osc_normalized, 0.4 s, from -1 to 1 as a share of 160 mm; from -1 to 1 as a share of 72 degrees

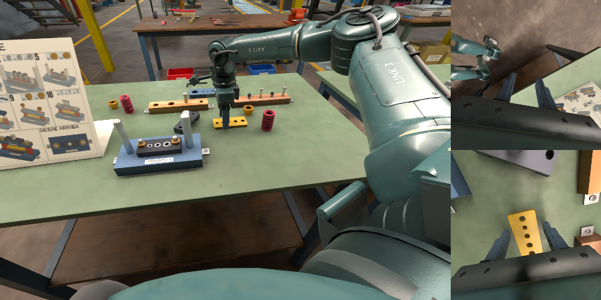R 557 -324 22, -1 -1 -100, 92 -40 0, 65. L 389 360 239, 0 0 -100, 94 34 0, 40. Base. Head -32 43. Camera 100 -44 381, 62 -39 -68, -53 -85 0

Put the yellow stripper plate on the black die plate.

[-0.004, 0.001, -0.040, 0.000, 0.000, 0.002, 0.30, 0.000, 0.000, 0.000, 0.000, 0.000, 0.000, 0.27, 0.000, 0.000, 0.000, 0.000, 0.000]
